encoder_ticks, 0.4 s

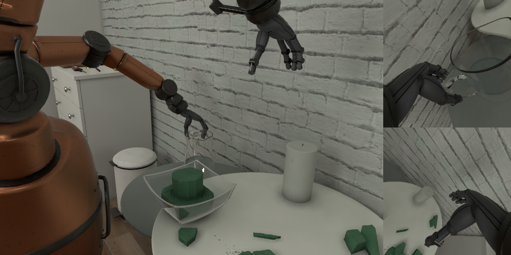R joints -20 13 -35 105 -3 23 -16, 510 -293 995, 0 0 -100, 100 0 0, 81, tips 12 -18 99, 17 97 100, 3 98 101, -11 98 98. L joints 29 76 27 61 -25 21 -32, 646 191 663, -7 -16 -98, -91 40 0, 51, tips 13 -7 105, 18 -71 105, 3 -71 105, -10 -72 102. Torso joints 21. Camera 24 -723 1089, 52 79 -33, 83 -55 -1
1821,2198,1655,3245,2010,2314,1871,81,12,-18,99,17,97,100,3,98,101,-11,98,98,2379,2911,2358,2745,1762,2282,1683,51,13,-7,105,18,-71,105,3,-71,105,-10,-72,102,21

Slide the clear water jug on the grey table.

1821,2198,1655,3245,2010,2314,1871,81,13,-19,99,17,96,100,3,98,101,-11,98,98,2378,2910,2358,2745,1762,2282,1683,16,13,-25,105,18,-50,106,3,-51,105,-10,-51,102,21
